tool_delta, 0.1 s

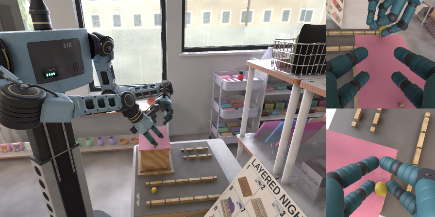R -34 448 735, 52 83 22, 39 0 -92, 0, tips 18 -9 129, 19 6 128, -19 15 131, -19 -14 130. L -23 425 869, -15 38 -91, -98 -13 11, 30, tips 19 24 131, 19 -23 131, -19 -23 131, -19 23 131. Base. Camera 637, -1 39 92, 100 2 0

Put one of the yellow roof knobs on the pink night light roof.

R500500501500500500505t500498501i500503501m500494498r500505498 L500500500500500500501t500501499i500500500m500501499r500499499 B500500500
